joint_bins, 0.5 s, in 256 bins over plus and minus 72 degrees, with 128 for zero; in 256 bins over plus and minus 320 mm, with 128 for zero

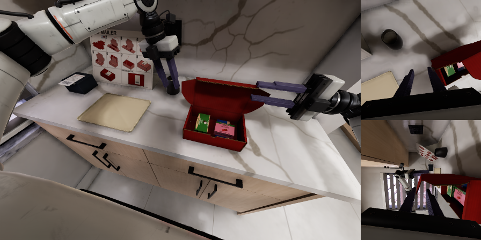R joints 44 37 -21 79 131 -80 29, 519 -123 1128, 0 100 0, -13 0 -99, 34. L joints 103 37 -88 76 104 -90 27, 563 182 1077, 9 -21 -97, -25 -95 18, 46. Torso joints 379. Base. Head 16 48. Camera 146 23 1346, 65 19 -74, 28 -96 0

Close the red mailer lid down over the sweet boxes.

160 138 114 115 104 98 125 83 128 128 128 128 128 128 128 92 128 128 128 128 128 128
